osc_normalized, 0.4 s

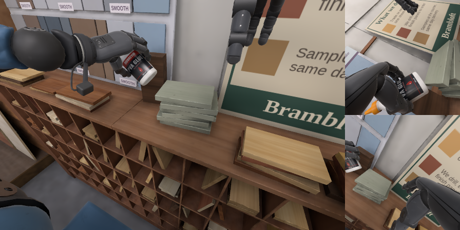R 363 50 299, 0 0 -100, 100 0 0, 96, tips 17 -13 122, 29 106 124, 6 107 125, -18 107 121. L 440 325 200, 71 10 -70, -64 50 -58, 58, tips 17 -9 124, 27 -84 124, 6 -84 124, -16 -84 121. Camera 97 39 353, 70 33 -63, 43 -90 0

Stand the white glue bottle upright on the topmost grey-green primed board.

[0.002, 0.001, -0.001, 0.000, 0.000, 0.000, -1.00, 0.000, 0.000, 0.000, 0.000, 0.000, 0.000, 0.000, 0.000, 0.000, 0.000, 0.000, 0.000, 0.064, -0.176, 0.120, 0.277, -0.200, -0.323, 0.09, 0.000, 0.000, 0.000, 0.000, 0.000, 0.000, 0.000, 0.000, 0.000, 0.000, 0.000, 0.000]
